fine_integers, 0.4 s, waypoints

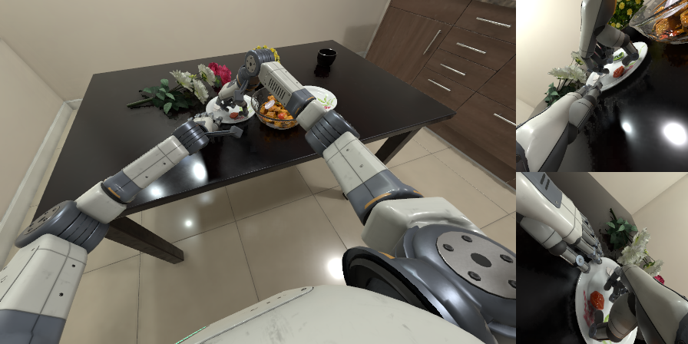R 645 -128 761, 15 -12 -98, 67 74 1, 23, tips 17 20 107, 16 74 107, 6 43 74, -10 40 66, -21 39 60. L 573 -23 722, 27 -5 -96, -95 16 -27, 30, tips 55 -104 74, 27 -143 97, 4 -153 102, -17 -145 97, -40 -122 85. Camera 108 -25 1146, 55 -20 -81, -34 -94 0
64500,-12837,76142,10582,27597,-900,2308,1671,2038,10652,1644,7361,10741,600,4330,7431,-969,4015,6606,-2114,3909,5955,57333,-2345,72229,-19052,22552,-3143,2951,5548,-10361,7415,2681,-14306,9722,396,-15317,10226,-1731,-14532,9716,-3977,-12242,8508

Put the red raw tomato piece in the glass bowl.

65015,-12369,75268,10592,27588,-899,2254,1649,2096,10668,1664,7396,10739,602,4340,7343,-975,4009,6585,-2136,3959,5924,57327,-2268,72007,-19094,22597,-3026,2754,5560,-10359,7453,2685,-14000,10028,435,-15390,10206,-1736,-14479,9791,-3985,-12242,8505
